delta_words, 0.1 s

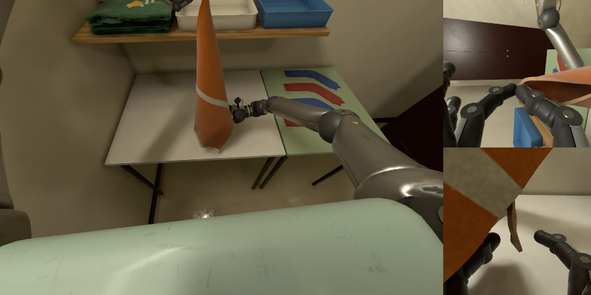R -30 566 495, -97 14 -21, -22 -4 97, 40, tips 0 -30 145, 23 103 129, 0 28 146, -23 102 129. L -54 103 455, 95 25 -18, -25 97 1, 0, tips 0 7 143, 23 -78 145, 0 -7 148, -23 -78 145. Base. Head -6 59. Camera 1458, 0 86 51, 100 0 0

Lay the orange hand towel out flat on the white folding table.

R up 5 near 1 close 20t500514496i500498502m500480494r500498502 L right 0t500470480i500499500m500548460r500499500 B500500500
